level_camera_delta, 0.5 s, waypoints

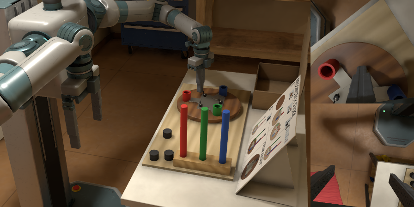R -197 614 937, 0 100 0, 30 -1 95, 128. L 185 879 1654, 0 100 -1, 70 1 72, 0. Base. Camera 944, -1 50 87, 100 2 0

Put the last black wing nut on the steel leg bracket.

R501500500 L547500474501499501500 B500500500
